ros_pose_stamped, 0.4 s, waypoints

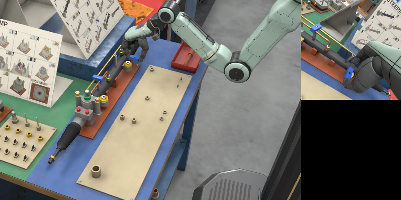R 644 -30 1054, 0 0 -100, 100 -9 0, 19, tips 19 30 148, 20 84 150, 8 54 76, -13 51 68. Camera 276 1249 2034, 16 -72 -68, -96 -26 5
pose: {position: {x: 0.6436, y: -0.0302, z: 1.0538}, orientation: {x: -0.738, y: -0.674, z: 0.001, w: 0.000}}
gripper: {position: 0.0195}
thumb: {thumb_x: 0.0195, thumb_y: 0.0304, thumb_z: 0.1484}
index: {index_x: 0.0204, index_y: 0.0837, index_z: 0.1499}
middle: {middle_x: 0.0083, middle_y: 0.0542, middle_z: 0.0760}
ring: {ring_x: -0.0134, ring_y: 0.0514, ring_z: 0.0676}

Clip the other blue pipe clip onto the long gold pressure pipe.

pose: {position: {x: 0.7199, y: -0.0325, z: 1.0814}, orientation: {x: -0.738, y: -0.674, z: -0.004, w: -0.003}}
gripper: {position: 0.0045}
thumb: {thumb_x: 0.0206, thumb_y: 0.0466, thumb_z: 0.1443}
index: {index_x: 0.0227, index_y: 0.0662, index_z: 0.1458}
middle: {middle_x: 0.0083, middle_y: 0.0534, middle_z: 0.0766}
ring: {ring_x: -0.0134, ring_y: 0.0506, ring_z: 0.0680}
